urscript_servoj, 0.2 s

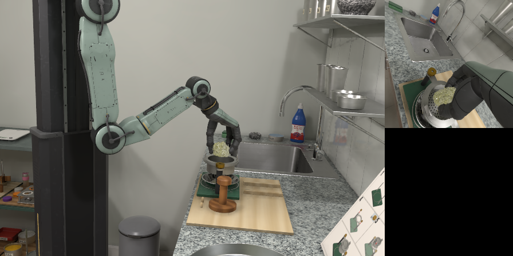R joints -72 -1 125 4 -87 -5, 192 443 1070, 0 0 -100, 21 98 0, 45, tips 21 19 149, 27 80 150, 5 85 150, -16 77 146. Torso joints 833. Base. Camera 1224 -585 1466, -74 63 -22, 64 77 5
servoj([-1.2510, -0.0140, 2.1796, 0.0667, -1.5269, -0.0883])
rq_move(155)
set_thumb([0.021, 0.019, 0.149])
set_index([0.027, 0.080, 0.150])
set_middle([0.005, 0.085, 0.150])
set_ring([-0.016, 0.077, 0.146])
set_torso([0.833])
set_base([0.000, 0.000, 0.0000])

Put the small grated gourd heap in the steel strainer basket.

servoj([-1.2522, -0.0285, 2.1552, 0.0658, -1.4870, -0.0902])
rq_move(187)
set_thumb([0.020, 0.023, 0.148])
set_middle([0.005, 0.082, 0.150])
set_ring([-0.016, 0.076, 0.145])
